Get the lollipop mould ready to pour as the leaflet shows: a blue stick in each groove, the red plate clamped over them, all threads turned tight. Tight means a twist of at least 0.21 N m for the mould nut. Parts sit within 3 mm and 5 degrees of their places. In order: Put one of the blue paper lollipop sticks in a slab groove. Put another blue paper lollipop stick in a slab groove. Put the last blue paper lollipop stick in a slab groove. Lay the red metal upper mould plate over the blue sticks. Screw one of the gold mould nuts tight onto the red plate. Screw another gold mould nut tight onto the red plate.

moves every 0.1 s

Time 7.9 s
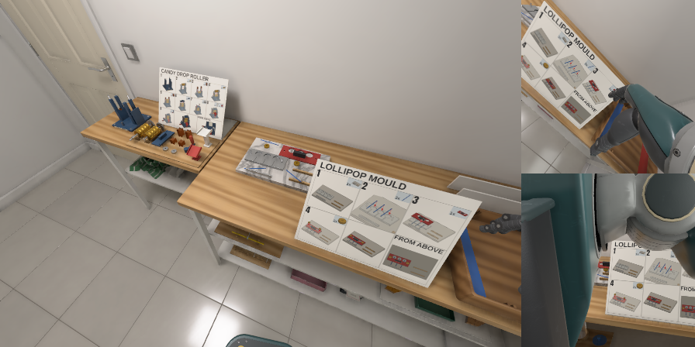C548 R617596289500600500517500599096t515488623i521606624m504606625r487607622l472604602e608593198 E510548

R499499500
R498500500
R497500502
R494501505501499501500
R491501510501498502500e501504508
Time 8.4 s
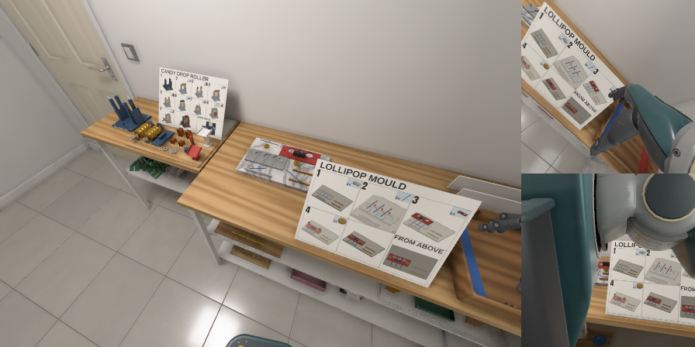C548 R616596290500600501516499599096t515488623i521606624m504606625r487607622l472604602e608593198 E510548

R488501514501497502500e502506513
R485501518502496503500e503506516
R482501521503495503500e503506517
R479501524503494504500e503506520
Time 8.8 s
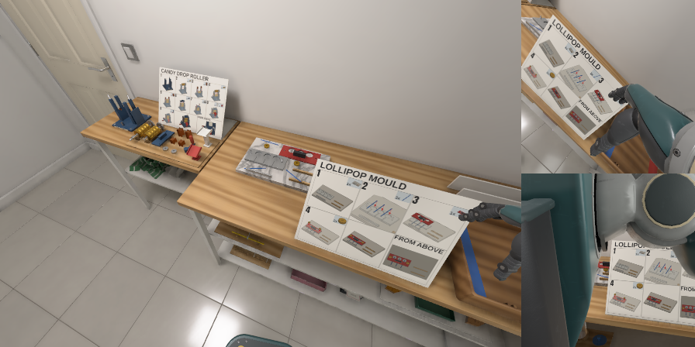C548 R610597297495600503511498599096t515488623i521606624m504606625r487607622l472604602e610595204 E510548

R476499526502494504500e504505523
R473498528502493504500e505504526
R470497529503493503500e505503527
R469496529503492503500e505502528
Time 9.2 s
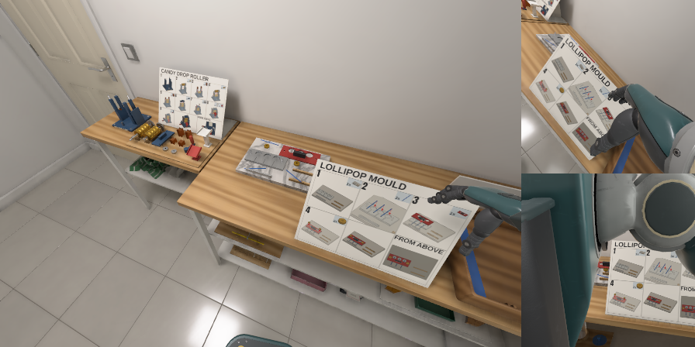C548 R600597308490599505501495600096t515488623i521606624m504606625r487607622l472604602e612596215 E510548

R467495528502492503500e505500529
R466494527502492502500e505497530
R466493526502492501500e504495530
R467492524501492501500e505492529
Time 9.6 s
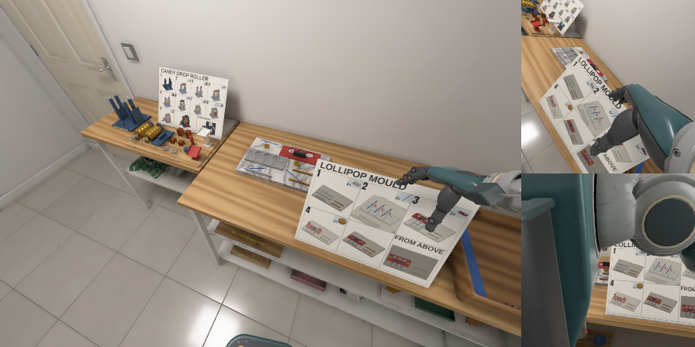C548 R586595320486599506489493599096t515488623i521606624m504606625r487607622l472604602e615594228 E510548

R468492521501493500500e505489528
R469493519501493499500e505487526
R471494517500494498500e505485524
R474494515500495498500e505483522
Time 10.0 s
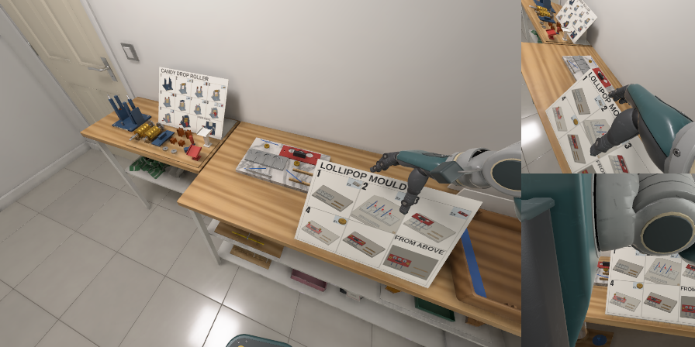C548 R574592328488599504479493598096t515488623i521606624m504606625r487607622l472604602e617588240 E510548

R478495512500495498500e504483519
R481495510500496497500e505481516
R484496508499497496500e505479514
R487497507499498496500e505480511
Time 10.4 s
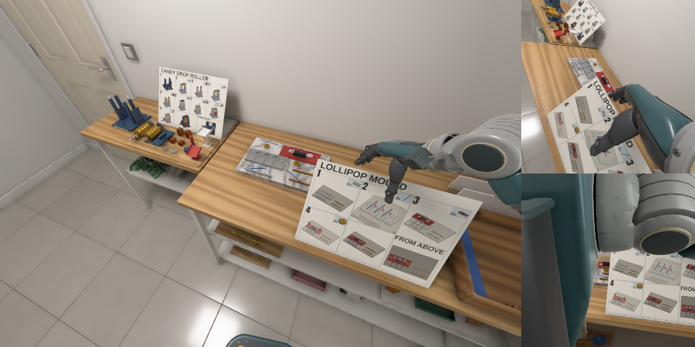C548 R566590333492600502473496596096t515488623i521606624m504606625r487607622l472604602e618580248 E510548

R490498506499499497500e504481509
R492498505499499497500e504483507
R494498503500499497500e503484505
R496499502500500497500e503487502
